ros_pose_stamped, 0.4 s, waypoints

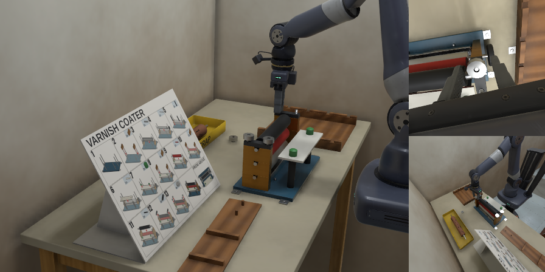R 459 -123 159, 1 0 -100, 13 -99 0, 46. Base. Camera 14 1480 705, 37 -85 -37, -92 -40 2
pose: {position: {x: 0.4590, y: -0.1227, z: 0.1592}, orientation: {x: -0.998, y: -0.064, z: -0.005, w: 0.001}}
gripper: {position: 0.0461}
base: {forward: 0.0000, left: 0.0000, turn_left: 0.000}

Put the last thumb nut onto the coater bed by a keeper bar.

pose: {position: {x: 0.4726, y: -0.1266, z: 0.1916}, orientation: {x: -0.974, y: -0.228, z: -0.005, w: 0.001}}
base: {forward: -0.0001, left: 0.0001, turn_left: 0.000}
